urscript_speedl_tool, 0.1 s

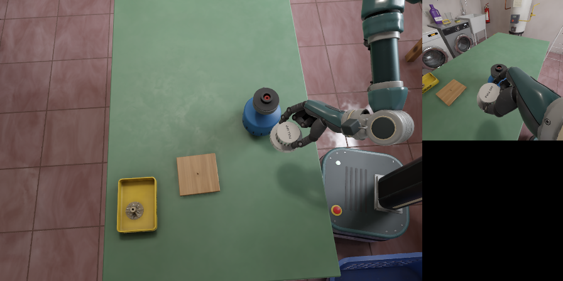R 189 759 305, -58 78 -23, -37 1 93, 32, tips 15 15 124, 16 78 125, 6 45 63, -10 43 56, -22 42 51. Base. Camera 915, 0 94 35, 100 0 0

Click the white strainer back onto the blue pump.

speedl(in_tool([0.094, 0.152, -0.106, -0.12, -0.08, 0.11]), a=5)
rq_move(211)
set_thumb([0.000, 0.000, 0.000])
set_index([0.000, 0.000, 0.000])
set_middle([0.000, 0.000, 0.000])
set_ring([0.000, 0.000, 0.000])
set_little([0.000, 0.000, 0.000])
set_base([0.000, 0.000, 0.00])
